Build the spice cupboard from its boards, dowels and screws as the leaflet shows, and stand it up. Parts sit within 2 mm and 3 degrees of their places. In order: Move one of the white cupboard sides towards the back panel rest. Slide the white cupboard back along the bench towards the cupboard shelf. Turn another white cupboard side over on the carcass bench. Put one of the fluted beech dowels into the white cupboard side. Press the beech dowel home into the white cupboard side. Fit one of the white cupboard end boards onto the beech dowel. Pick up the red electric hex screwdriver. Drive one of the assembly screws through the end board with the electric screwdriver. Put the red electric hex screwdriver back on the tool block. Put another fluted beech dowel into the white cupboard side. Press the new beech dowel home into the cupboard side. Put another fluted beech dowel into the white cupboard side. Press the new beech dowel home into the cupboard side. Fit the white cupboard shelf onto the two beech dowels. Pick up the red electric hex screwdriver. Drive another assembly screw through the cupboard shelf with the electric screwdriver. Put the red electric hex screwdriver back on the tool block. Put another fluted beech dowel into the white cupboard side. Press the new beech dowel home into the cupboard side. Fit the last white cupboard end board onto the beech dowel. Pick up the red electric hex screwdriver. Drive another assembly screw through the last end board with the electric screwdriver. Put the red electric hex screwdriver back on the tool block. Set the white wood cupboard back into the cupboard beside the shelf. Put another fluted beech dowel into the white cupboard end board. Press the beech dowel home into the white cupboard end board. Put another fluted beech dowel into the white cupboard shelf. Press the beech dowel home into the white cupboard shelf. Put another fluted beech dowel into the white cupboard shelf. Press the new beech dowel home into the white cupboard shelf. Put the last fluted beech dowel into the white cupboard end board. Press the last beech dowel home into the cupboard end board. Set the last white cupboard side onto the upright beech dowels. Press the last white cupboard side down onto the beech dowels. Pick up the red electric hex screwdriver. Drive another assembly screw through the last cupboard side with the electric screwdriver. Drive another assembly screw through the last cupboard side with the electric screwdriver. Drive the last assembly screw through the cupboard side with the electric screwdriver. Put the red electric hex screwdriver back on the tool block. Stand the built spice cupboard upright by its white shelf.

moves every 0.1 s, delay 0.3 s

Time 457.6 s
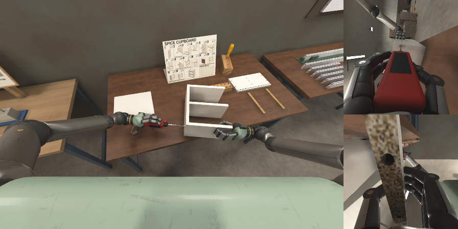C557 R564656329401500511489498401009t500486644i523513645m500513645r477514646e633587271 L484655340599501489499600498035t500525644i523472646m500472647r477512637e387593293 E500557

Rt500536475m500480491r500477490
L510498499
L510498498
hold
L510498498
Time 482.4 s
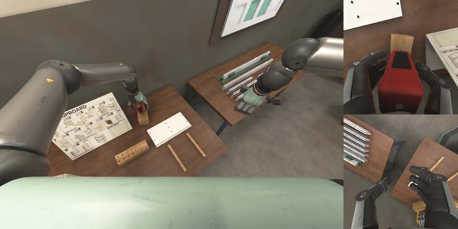C558 R588624347507597524457525413039t500471645i523528646m500528646r477528646e633528282 L447674381501600499404501471064t500542645i523460647m500460647r477461646e420562323 E500557

L499456499
L499458499e498473499
L499460499
L499468499
L499478498
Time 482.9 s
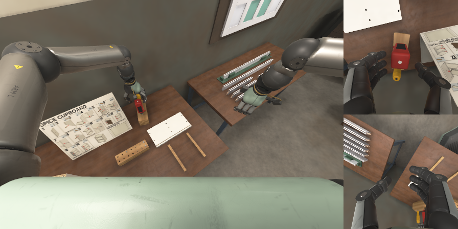C558 R588624347507597524457525413039t500471645i523528646m500528646r477528646e633528282 L446653381501600499404501471064t500542645i523460647m500460647r477461646e413550322 E500557

L499489498
L499496499
hold
hold
Lr500499501
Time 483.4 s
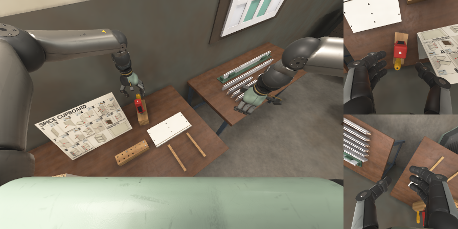C558 R588624347507597524457525413039t500471645i523528646m500528646r477528646e633528282 L446640381501600499404501471064t500542645i523460647m500460647r477461646e411540321 E500557

Lt500505502i500492501m500495501r500490502
Lt500516503i500474500m500484502r500471500
Lt500525502i500457495m500473501r500458495
Lt500528499i500453487m500472499r500454487
Lt500519498i500465485m500480498r500466485
Lt500513497
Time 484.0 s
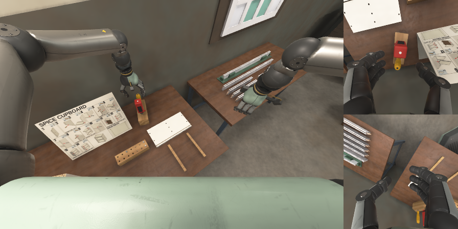C558 R588624347507597524457525413039t500471645i523528646m500528646r477528646e633528282 L446640381501600499404501471074t500546646i523452648m500455648r477451648e412540321 E500557

Li500489492r500488491
Li500493495
Rt500499500i500501500m500501500r500501500 Li500495496r500495496
Rt500493502i500512503m500507502r500510502
Rt500478505i500535502m500522504r500531503
